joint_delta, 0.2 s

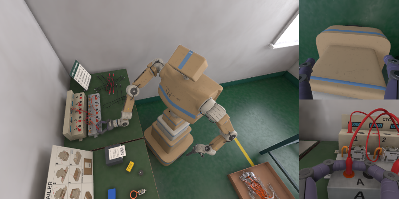R joints 77 -1 -139 45 -30 -66 -103, 674 -256 850, 92 -38 -8, -39 -92 1, 5, tips 0 -11 129, 0 10 129. L joints -32 28 -8 84 -44 -37 -123, 26 315 501, -13 -23 -96, 99 7 -15, 126, tips 0 75 146, 0 -74 147. Torso joints 448. Base. Camera 650 382 1890, -39 -47 -80, -79 61 2

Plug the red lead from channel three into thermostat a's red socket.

R486502504490528501473495t500514491i500478485 L497501502508496497505500 T498 B500500500
